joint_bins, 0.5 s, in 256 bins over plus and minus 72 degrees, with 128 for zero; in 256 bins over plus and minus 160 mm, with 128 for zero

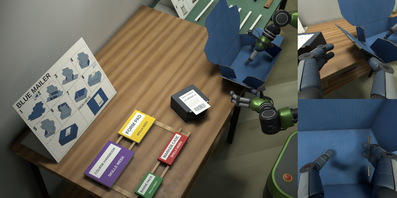R joints -18 3 86 35 -65 87, 531 -32 22, 36 -2 -93, 8 -100 5, 71, tips 0 -44 146, 12 44 147, -12 44 147. L joints 39 -12 87 68 -96 -16, 464 255 76, 89 -35 -28, -41 -90 -18, 64, tips 0 40 145, 12 -41 147, -12 -41 147. Torso joints 689. Base. Camera 159 1466 1444, 34 -55 -76, -85 -53 0

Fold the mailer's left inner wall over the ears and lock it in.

128 128 128 128 128 128 162 128 128 128 128 128 128 128 129 127 106 130 145 128 131 184 31 128 114 125 128 141 126 128 140 126 128 128 128 128
